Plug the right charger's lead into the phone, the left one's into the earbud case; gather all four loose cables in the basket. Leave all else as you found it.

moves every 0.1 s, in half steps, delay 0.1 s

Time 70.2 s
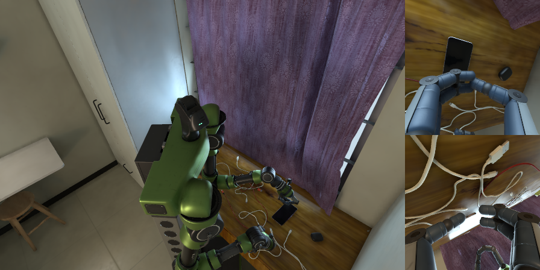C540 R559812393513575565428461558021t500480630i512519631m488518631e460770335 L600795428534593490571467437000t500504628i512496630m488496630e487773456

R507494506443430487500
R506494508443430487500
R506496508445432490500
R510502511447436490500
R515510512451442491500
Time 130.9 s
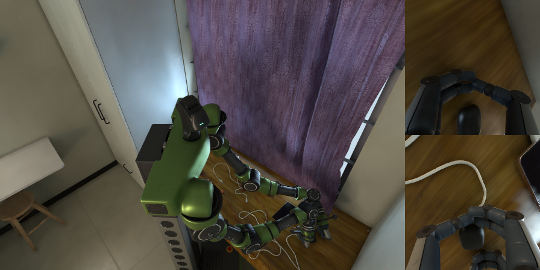C540 R609821390499598519495481598000t500494629i512502628m488510633e528761363 L642821388526587457498457410000t500506626i512496630m488496630e545759445

R512502501 Lt500494496i500505497m500505497
R520502501 Lt500488491i500510493m500510494
R527504501 Lt500487489i500511492m500511492
R531504500 Lt500493495i500507496m500507496
R533502500 Lt500497499i500503499m500503499
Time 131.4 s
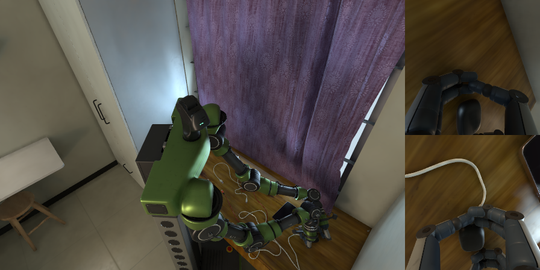C540 R612822390499598519495481598000t500494629i512502628m488510633e531759364 L642821389526587458498457410000t500502623i512499628m488499628e545759445

R527502501 Lt500501501i500500501m500500501
R520500501t500508494m500490495 Lt500504503i500497502m500497502
R513500499 Lt500504502
hold
Rt500509494m500489495 Li500499500
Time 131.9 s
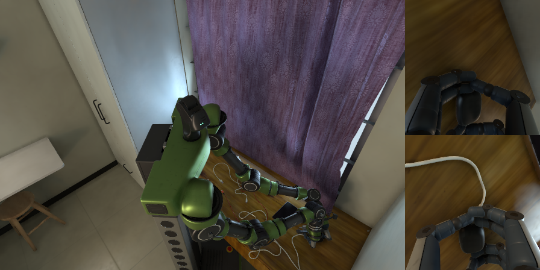C540 R617823390499598518495481598000t500494629i512502628m488510633e537755366 L642821389526587458498457410000t500506626i512497630m488497630e545759445

Rt500510492i500497498m500488494
Rt500512491i500496497m500487493 Lt500494496i500505497m500505497
Rt500513490i500495497m500485492 Lt500487491i500510493m500510493
Rt500515488i500494496m500484491 Lt500485488i500512491m500513491
Ri500494496 Lt500491494i500508495m500508495
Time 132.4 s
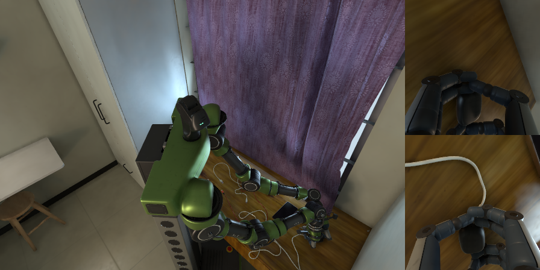C540 R617823390499598518495481598000t500494629i512501628m488510633e537755366 L642821389526587458498457410000t500503624i512499628m488499629e545759445

Rt500507495i500498498m500493496 Lt500496498i500504498m500504498
Rt500499500i500501500m500500501 Lt500499500i500501500m500501500
Rt500498500i500502500m500502500 Lt500503502i500498501m500498501
Rt500497500i500504500m500503500 Lt500504502i500497501m500497501
R500498500t500496500i500505500m500504499 Lt500504502i500498501
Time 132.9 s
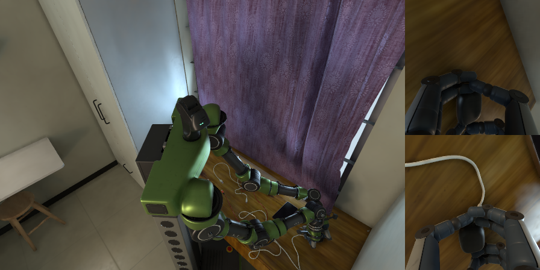C540 R618823390499598519495481598000t500492629i512502628m488511633e537755366 L642821389526587457498457410000t500504625i512497630m488497630e545759445

Rt500490500i500512501m500509498
Rt500488500i500514502m500511497
Rt500491500i500512502m500509497 Lt500496498i500503498m500503498
Ri500509502m500506498 Lt500489493i500508495m500509495
Rm500502499 Lt500485489i500512492m500512492
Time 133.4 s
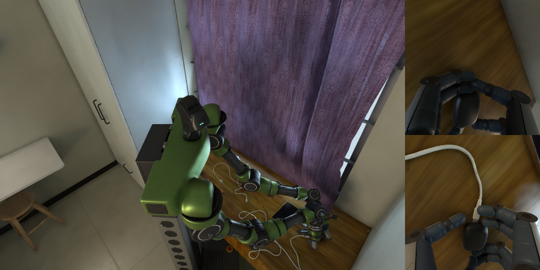C540 R618823390499598519495481598023t500480629i512517630m488523630e537755366 L642821389526587457498457410000t500505626i512497630m488497629e545759445

Ri500502501 Lt500491493i500508495m500508495
Rm500497500 Lt500496498i500504498m500504498
Rm500496501 Lt500501500i500501500m500501500
Ri500499500 Lt500504503i500497502m500497502
Rm500497501 Lt500504502
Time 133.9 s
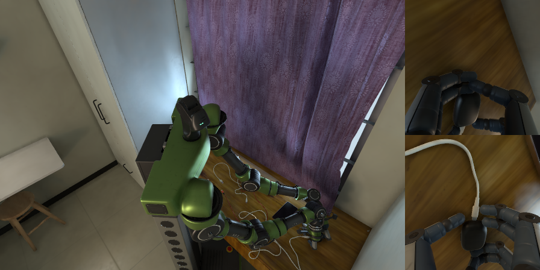C540 R618823390499598519495481598025t500479629i512520631m488522630e537755366 L642821389526587457498457410000t500504625i512498629m488498629e545759445

hold
hold
Lt500501501
R498498499498502499500 Lt500500501
R493500502494510498500t500504498i500497498m500496498 Lt500493495i500506496m500506496
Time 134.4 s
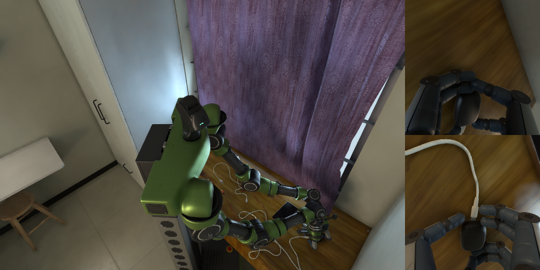C540 R618823390499598519495481598024t500479629i512519631m488520631e537755366 L642821389526587457498457410000t500506626i512496630m488496630e545759445

R486500505489522495500t500509496i500493497m500493497 Lt500487490i500511493m500511493
R478500506483534493500t500512494i500490496m500490496
R474502505482540491500t500498502i500501501m500501501 Lt500494496i500506497m500506497
R476502506484534492500 Lt500498499i500502499m500502499
R482502504487524493500i500506503 Lt500502501i500499501m500499501
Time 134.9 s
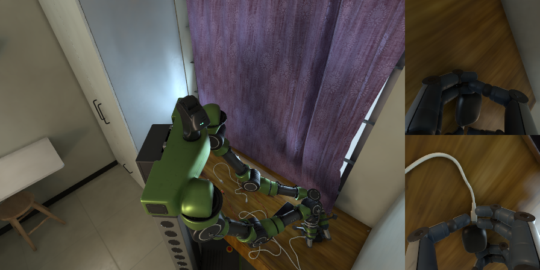C540 R615823391506599509513490599011t500486627i512514629m488515629e536756368 L642821389526587457498457410000t500503624i512499629m488499629e545759445

Lt500504503i500497502m500497502
R496498499496506499500 Li500497501m500497501
hold
R498498499 Li500499500
Lt500500499i500501500m500501500
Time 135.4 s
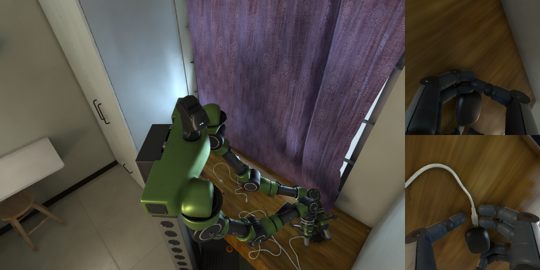C540 R614824391508600504521495598020t500481629i512518631m488518630e535756369 L642821389526587457498457410000t500506627i512495630m488496630e545759445

Lt500493495i500506496m500506496
Lt500487490i500511493m500511493
R498498499501498502500 Li500511493
R498498499503496505500 Lt500494496i500506497m500506497
R500498500504494509500 Lt500498499i500502499m500502499
R500498500503492511500 Lt500502501i500499501m500499501
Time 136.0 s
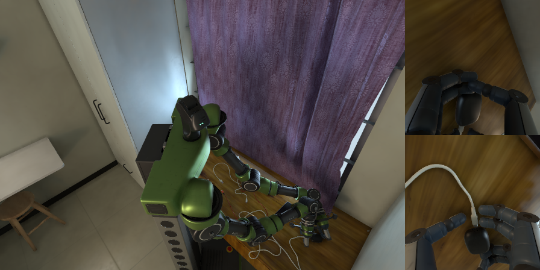C540 R613824391507600504520494598020t500481629i512518631m488518630e535755369 L642821389526587457498457410000t500502624i512499628m488499628e545759445

Lt500504503i500497502m500497502
R500500500502496507500 Lt500504502
R498504499
R498506499
R496506499 Lt500499500m500501500
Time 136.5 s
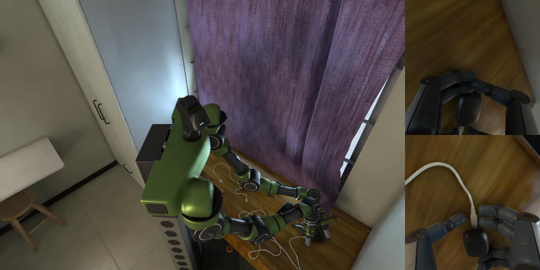C540 R614824391501600506517493598020t500481629i512518631m488518630e538753370 L642821389526587457498457410000t500506626i512496631m488496631e545759445

R498506499 Lt500492495i500506496m500506496
R498498499 Lt500486490i500511492m500511492
Rt500499501 Lt500486489i500512491m500512491
Rt500499502 Lt500488491i500510493m500510493
Lt500490492i500509494m500509494
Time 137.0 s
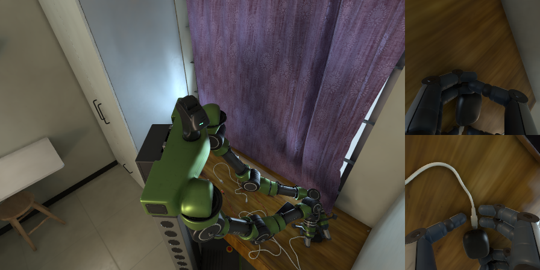C540 R614824391501600507517493598019t500481629i512518631m488518630e539753370 L641821389526587457498457410000t500502623i512499628m488499628e545759445

hold
Rt500499501
Rt500505500i500495500m500495500 Lt500493494i500507496m500507496
Lt500496496i500504498m500504498
Rt500505500i500495500 Lt500499499i500501500m500501500
Rt500505500i500495500m500495500 Lt500503502i500498502m500498502
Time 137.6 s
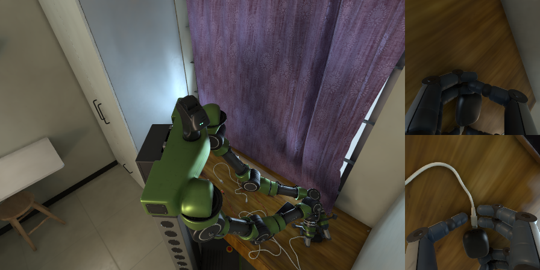C540 R614824391501600507517493598013t500485630i512515631m488515630e538753370 L642821389526587457498457410000t500502623i512499628m488499628e545759445

Rt500505500i500495500m500495500 Lt500505503i500495503m500495503
Rt500505500i500495500m500495500 Li500496502m500496502
Rt500505500i500495500m500498500
Rt500499500i500495500m500501500 Lt500497498i500502498m500502498
Rt500505496i500496497m500495497 Lt500490493i500509494m500509494
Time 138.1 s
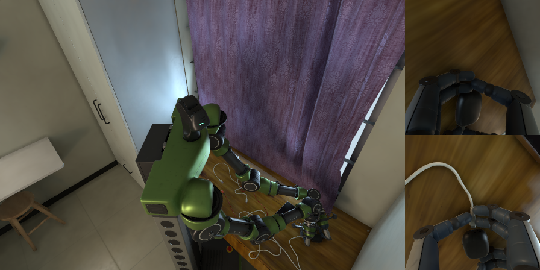C540 R614824391501600507517493598002t500491630i512509631m488510631e538753370 L642821389526587457498457410000t500507626i512495631m488495631e545759445

Rt500510493i500493495m500491495 Lt500484489i500513491m500513491
Rt500513491i500491493m500489494 Lt500489493i500510494m500510494
Lt500494496i500505497m500505497
Lt500498499i500502499m500502499
Lt500502502i500499501m500499501
Lt500505503i500497502m500497502
Li500497502m500497502
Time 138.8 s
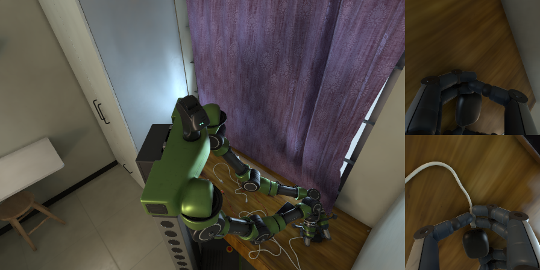C540 R614824391501600507517493598001t500492628i512508631m488510631e538753370 L642821389526587457498457410000t500503625i512497629m488497629e545759445

Lt500503502
hold
Lt500497499i500503498m500503498
Lt500490493i500509494m500509494
Lt500484488i500513491m500513491
R496498499500498500500 L499498498500504500500t500488491i500510493m500510493
R494498498498496499500 L502498494501508498500t500494497i500506497m500506497
R490494497498492499500 L503498490499514496500t500498499i500502499m500502499
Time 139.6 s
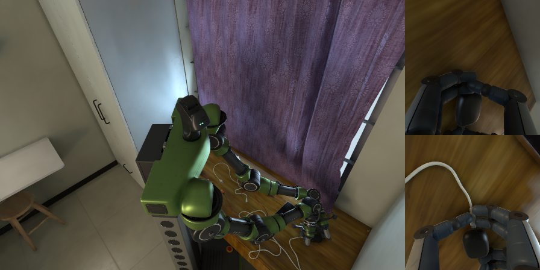C540 R614824391501600507517493598001t500492628i512508631m488510631e538753370 L641821388525587457497457410000t500501624i512498628m488498628e545759445

R486492496499488498500 L500500485500520494500t500502502i500499501m500499501
R487492494501488498500 L495500486499520496500t500505503i500497502m500497502
R489492495501490498500 L494500490499516496500
R493494496500494500500 L493500494
hold
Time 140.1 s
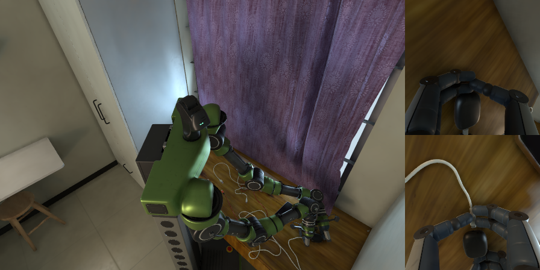C540 R612823391501600506510494599001t500492628i512508631m488510631e535756369 L642821386523586454485456411000t500505626i512496630m488496630e550756444

Lt500500501
Lt500493496i500505497m500505497
Lt500487490i500511493m500511493
Lt500487489i500511492m500511492
Lt500493495i500507496m500506496
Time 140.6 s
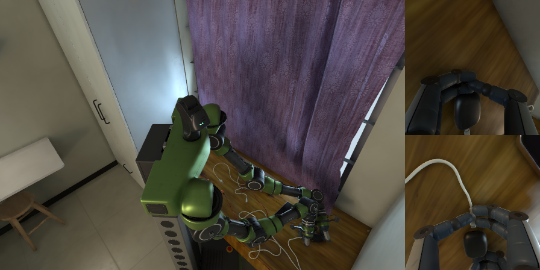C540 R611823391501600506509494599001t500492628i512508631m488510631e534756369 L641821386523586454484456412000t500501624i512498628m488498628e550756444

R502498499 Lt500498499i500502499m500502499
R506498500m500488493 Lt500502501i500499501m500499501
R509498498 Lt500505503i500497502m500497502
R509498498
R509498498
R506498500 Lt500501501
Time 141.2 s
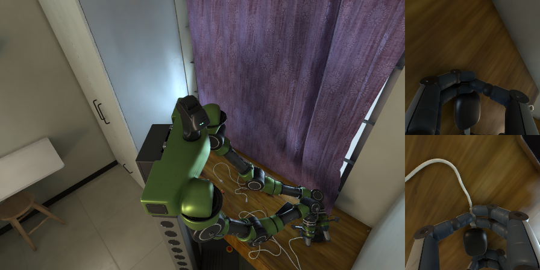C540 R613823391501600506509494599001t500492629i512508631m488510631e536755369 L641821386523586454484456412000t500505626i512496630m488496630e550756444

R508498500 L494498498t500497498i500502498m500502498
R508498500 L492498500t500490493i500508495m500508495
R511498499 L490498499t500485488i500513491m500513491
R511498499 L489498501t500490493i500509494m500509494
R509496498 L489500501t500496498i500504498m500504498
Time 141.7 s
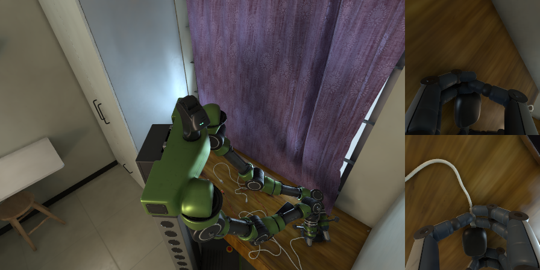C540 R615823391500600506509494599001t500492629i512508631m488510631e538754369 L641821386523586454484456412000t500501624i512498629m488498629e550756444

Lt500500501i500501500m500501500
Lt500504503i500497502m500498502
Lt500504502m500497501
L490504499i500498501
hold
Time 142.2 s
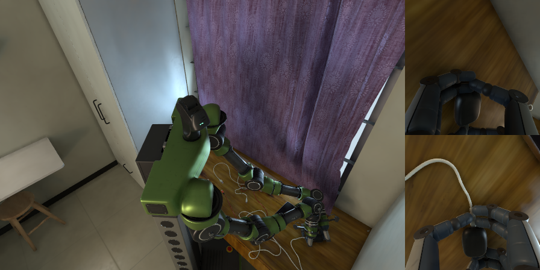C540 R615823391500600506509494599001t500492628i512508631m488510631e538753370 L641821386523585453484456412000t500504626i512496630m488496631e549756444

hold
Lt500497498i500503498m500504498
R507496498 L488504499t500490493i500508494m500509494
R509496498 Lt500485488i500513491m500513490
R511496499 L485504500t500490493i500509495m500509494
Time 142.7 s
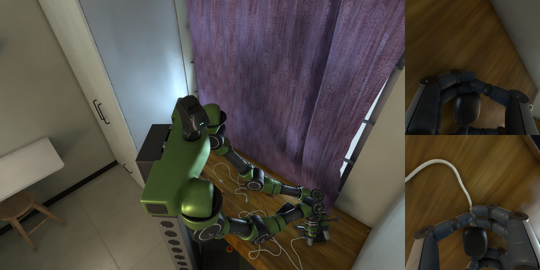C540 R615823391500600506509494599001t500492628i512508631m488510631e538753370 L641821386523585453484456412000t500503625i512497629m488497630e549756444

R513496499 Lt500496497i500504498m500505497
R513494499 L484506500t500499500i500501500m500501500
R513494499 Lt500503502i500498501m500498501
L484508500t500505503i500497502m500497502
hold
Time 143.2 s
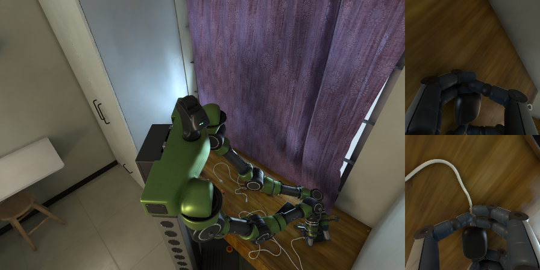C540 R616823391500600506509494599001t500492629i512508631m488510631e539752370 L641820386523585453484456412000t500502625i512497629m488497630e549757444

Li500498501
R511494499 Lt500501501
Lt500498499i500502499m500501499
Lt500491493i500508495m500507495
Lt500486488i500513491m500512491
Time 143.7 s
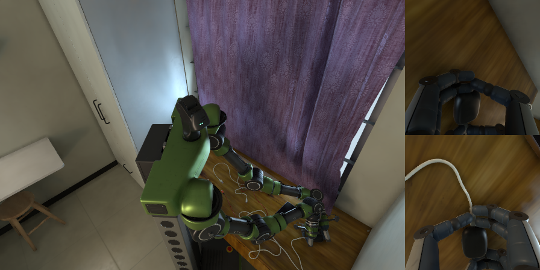C540 R616823391500600506509494599001t500492629i512508631m488510631e539752370 L641820386523585453483456412000t500505626i512495630m488496631e549757444

Lt500489491i500510493m500509493
Lt500494496i500505497m500505497
Rt500511493m500487492 Lt500499500i500501500m500501500
Ri500497499 Lt500502502i500498501m500498501
Rt500505497i500499499m500493496 L491506502t500504503i500497502m500496502
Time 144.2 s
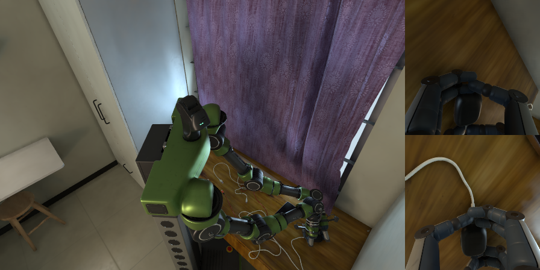C540 R616823391500600506509494599000t500493628i512502627m488511631e540752370 L640820386523585453484456412000t500503624i512498629m488498629e549757444

Rt500499500i500501500m500499500 L494508500t500504502
Rt500498500i500502500m500502500 L496510501
Rt500497500i500503500m500503500 L498510499t500502501m500499500
R499498498t500496500i500504500m500505500 Lt500497499i500502499m500503498
R494496498t500491500i500511501m500509500 Lt500490494i500508495m500508495
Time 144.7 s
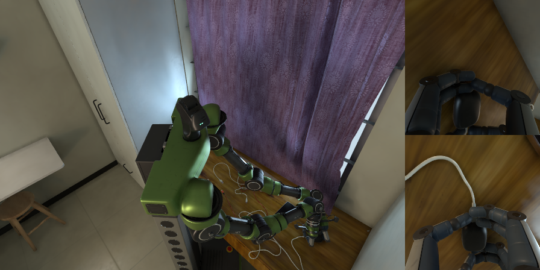C540 R617823391501600506508494599001t500490629i512504627m488513631e540752370 L641822386523586454484456412000t500506626i512495630m488496630e549756444

R492496498i500512502m500508499 Lt500485488i500513491m500512491
R490496499t500494501i500510503m500507500 L496504499t500490493i500509495m500508495
R490496499m500503500 Lt500496497i500504498m500504498
Rm500498500 Lt500500501i500501500m500500501
Rm500496500 Lt500503502i500497501m500497502
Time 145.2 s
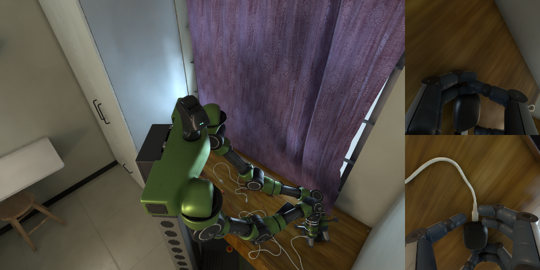C540 R616822391501600506509494599021t500481629i512517630m488522631e539753370 L641822386523586454484456411000t500502624i512498629m488499628e550756444

Ri500501501 Lt500504503i500497502m500496502
hold
hold
R495498503500502500500 L498500501t500502501
R491498504500506500500 L499498502
R490500506500508500500 L499498504
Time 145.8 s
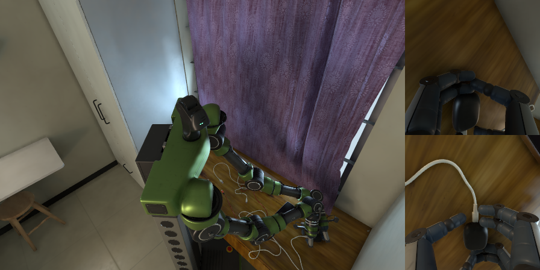C540 R615822391501600506509494599019t500481629i512518631m488518631e538753369 L641822386523586454484456411000t500506626i512495631m488497629e550756444

R490502506500510500500 L500498506
R493504504 L498498506i500501499m500498501
L497500503t500497499i500503498m500501500
R496502499 L496502501t500491494i500508495m500506497
Lt500489492i500510494m500508495
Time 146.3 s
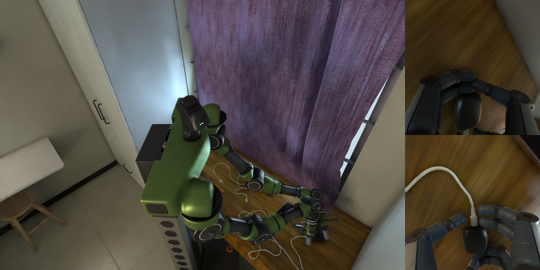C540 R614823392501600506514494599019t500481629i512518631m488518631e538753370 L641822387523586454484456411000t500505626i512497630m488497630e550756444

Lt500494496i500505497m500504498
Lt500499500i500501499m500500501
Lt500504502i500498501m500497502
Li500498501m500497502
Lm500497501
Lt500501501
R500498500t500505500i500495500m500495500
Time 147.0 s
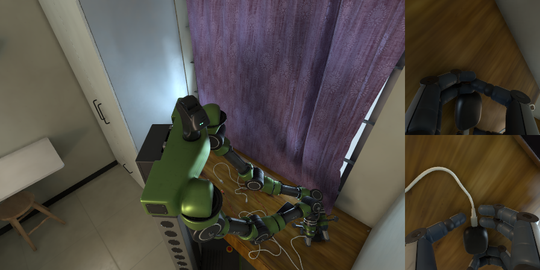C540 R614823392501600506514494599019t500481629i512518631m488518631e538753370 L641822387523586454484456411000t500506626i512496630m488498630e550756444

R502498501
Rt500505500i500495500m500495500
Rt500505500i500495500m500495500 Li500501500
Rt500505500i500495500m500495500
Rt500505500i500495500m500495500 Lt500500501m500498501
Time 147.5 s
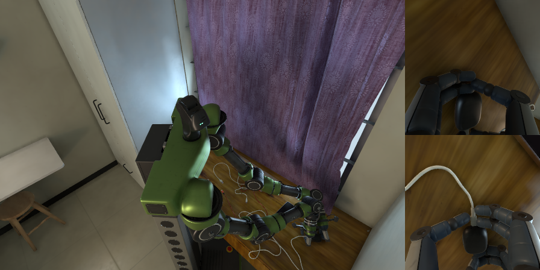C540 R614823392501600506514494599006t500488629i512511631m488512631e539753370 L641822387523586454484456411000t500506626i512496630m488497629e550756444

Rt500505500i500494500m500499500
Rt500502498i500498498m500498498
Rt500502498i500499498m500497498
Rt500504497i500497498m500494497
Rt500505498m500494498
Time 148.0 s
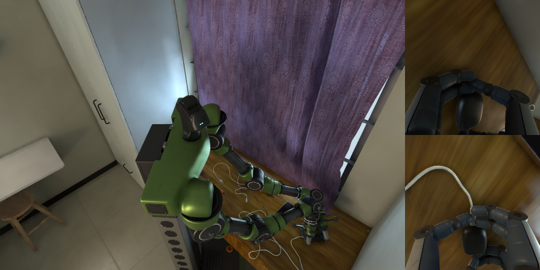C540 R614823392501600506514494599000t500492629i512506629m488510631e539753370 L641822387523586454484456411000t500506627i512497630m488497629e550756444

Rt500505497
Rt500506497i500498499m500493497
Rt500506496
Rt500505497m500494497
Rt500502499i500500501m500498499
Rt500499500i500501500m500501500
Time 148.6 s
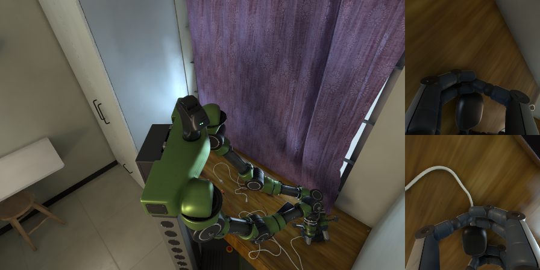C540 R614823392501600506514494599000t500492629i512503628m488510631e539753370 L641822387523586454484456411000t500506627i512497630m488497629e550756444

Rt500497500i500503500m500502500
Rt500496500i500504500m500504500 Lt500499500m500499501
Rt500495500i500505500m500505500
Rt500493500i500510501m500505500
hold
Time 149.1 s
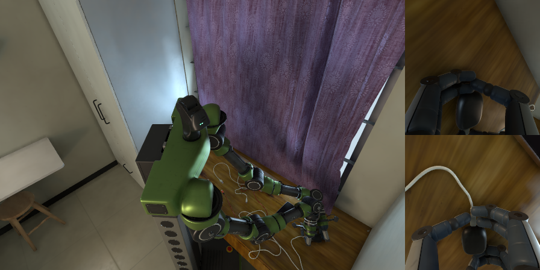C540 R614823392501600506514494599005t500488629i512507629m488514631e539753370 L641822387523586454484456411000t500505627i512496630m488497630e550756444

Ri500507501
Ri500503501m500500499
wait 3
R498500499
hold
R498502499
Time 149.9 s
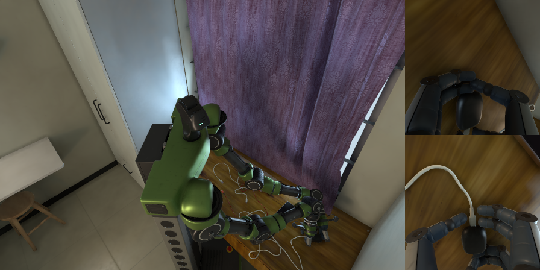C540 R614823392501600506514494599016t500483629i512516630m488516630e539753370 L641822387523586454484456411000t500505627i512496631m488498630e550756444

hold
R498502499
hold
hold
hold
Rt500504500i500496500m500496500
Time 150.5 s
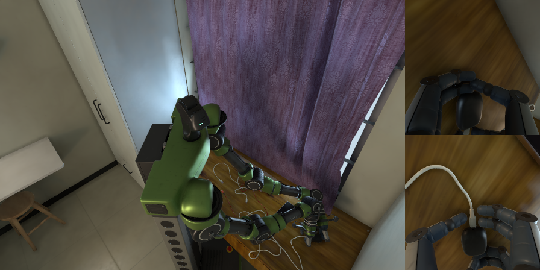C540 R614824392501600506514494599016t500483629i512516630m488516630e539753370 L641822387523586454484456411000t500505627i512496631m488498630e550756444

Rt500505500i500495500m500495500
Rt500505500
Rt500505500i500495500m500495500
Rt500505500i500495500m500495500
Rt500499500i500495500m500500501
Rt500501499i500500499m500499499
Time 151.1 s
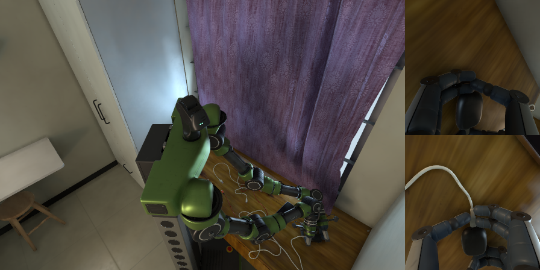C540 R614824392501600506514494599004t500489630i512509631m488511631e539753370 L641822387523586454484456411000t500505627i512496631m488498630e550756444

Rt500504497i500499499m500497498
Rt500506497
hold
Rt500503499i500498499m500496498
Ri500497498
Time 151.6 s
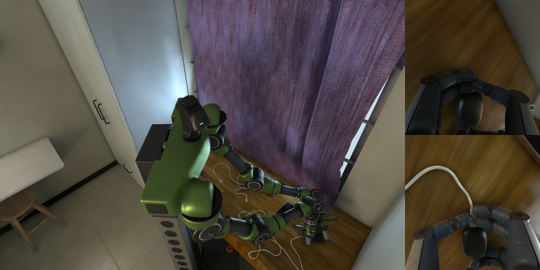C540 R614824392501600506514494599001t500491628i512509631m488510631e539753370 L641822387523586454484456411000t500505627i512496631m488498630e550756444

hold
hold
R499498498t500503499i500496498m500495498
Rm500495497 L496502501
R501496498t500504498i500496497m500494497
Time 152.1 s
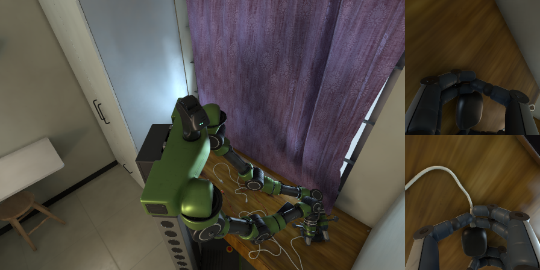C540 R614823392501600506514494599001t500491628i512508630m488510631e539753370 L641822387523586454484456411000t500505627i512496631m488498630e550756444

Rt500505498i500496498
L494502500
Rt500506497i500495497m500493496
hold
R500498500t500507496i500494496m500491495
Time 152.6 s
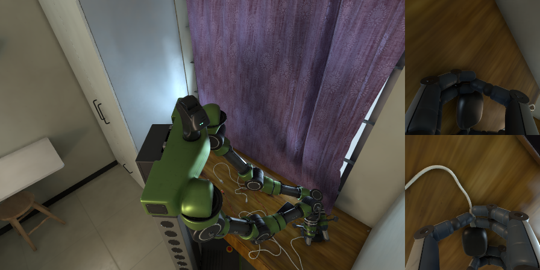C540 R615823392501600506514494599000t500491629i512508630m488510631e539753370 L641822387523586454484456411000t500505627i512496631m488498630e549757444

hold
hold
R502496499t500509495i500493496m500490494 L492504500
hold
R504494499 L489506501
R507494498t500510493i500492495m500489493 L487506501
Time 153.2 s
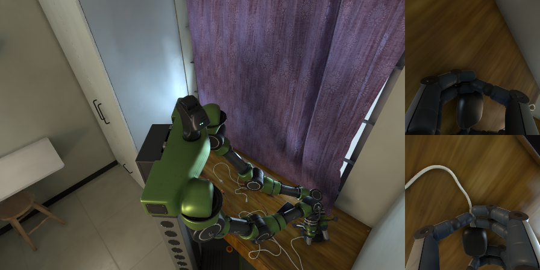C540 R615823392501600506514494599000t500491629i512507630m488510631e539753370 L641822387523586454484456411000t500505627i512496631m488498630e549757444

L485508500
R509494498
Rt500512492i500491494m500488492 L485508500
hold
hold
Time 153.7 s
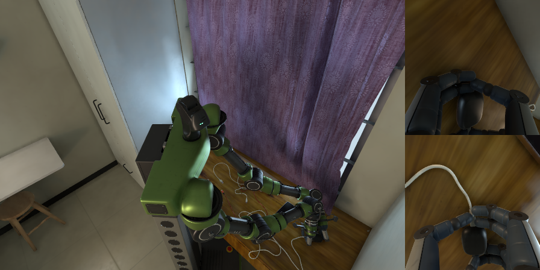C540 R615823392500600506514494599000t500491629i512507630m488510631e540752370 L640822387523586454484457411000t500505627i512496631m488497630e549757445

R502494499t500513491i500490494m500487492 L490506499
R498496499 L494504498
R496496499t500514490i500489493m500486491 L498502499
R496498501 L501500498
hold
hold
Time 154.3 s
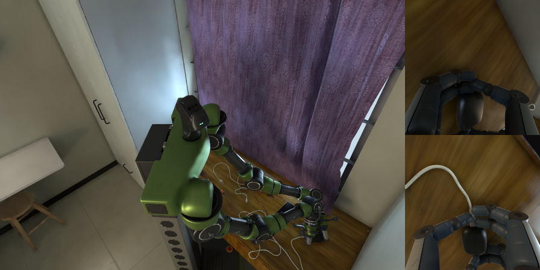C540 R615823392501600506514494599000t500491629i512507630m488510631e539753370 L640822387522586454484457411000t500505627i512496631m488498630e549757444

hold
Rt500511493i500492495m500489493 L500498500
Rt500504498i500497499m500496498
Rt500499500i500501500m500501500 L501496498
Rt500498500i500502500m500502500 L501494498
Rt500496500i500504500m500504500 L502490499
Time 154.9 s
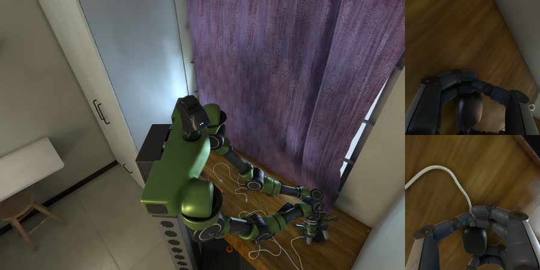C540 R615823392501600506514494599001t500491629i512507630m488510631e539753370 L641822387522586454484456411000t500505627i512496631m488497630e549756444

R496496499t500495500i500505500m500505500 L502484499
R496494499t500490500i500510500m500508500 L500478500
R496490499 L498472499
R497478497i500506501 L498464499t500499501
R499464498 L498454499m500501500
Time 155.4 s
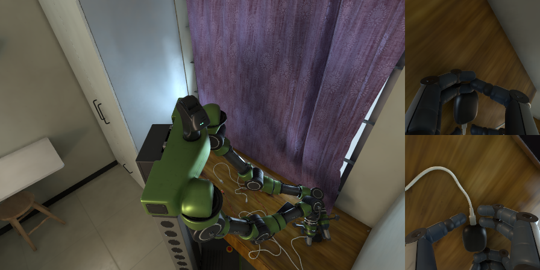C540 R615822392501600506514494599020t500481629i512517630m488518631e539753370 L641818387523586454484456412000t500505627i512496631m488496631e549757445

R499446498 L496446499
R498438499i500501500 L496444499
R498452499 L498458499
R498472499
hold
